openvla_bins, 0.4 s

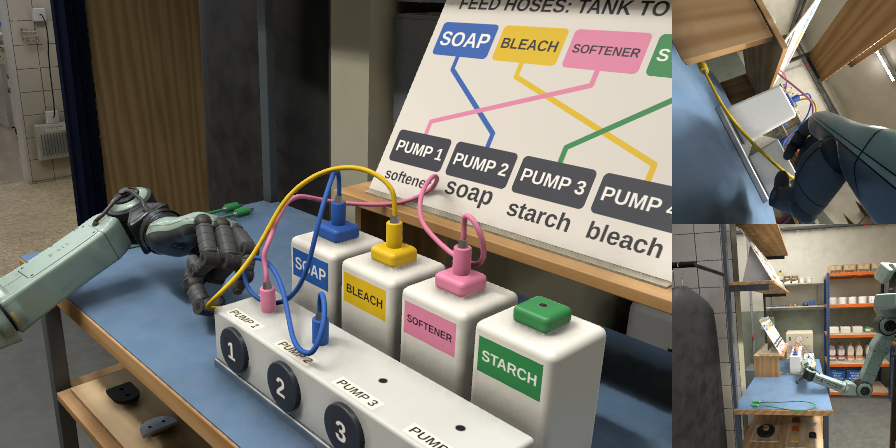R -138 99 901, 30 78 -55, 65 -59 -48, 10, tips 22 35 129, 24 77 130, 8 53 90, -14 48 79. Base. Camera 443, 0 -95 -32

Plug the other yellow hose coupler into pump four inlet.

134 142 118 129 129 126 21 128 130 129 128 127 128 128 128 128 128 128 128 128 128 128
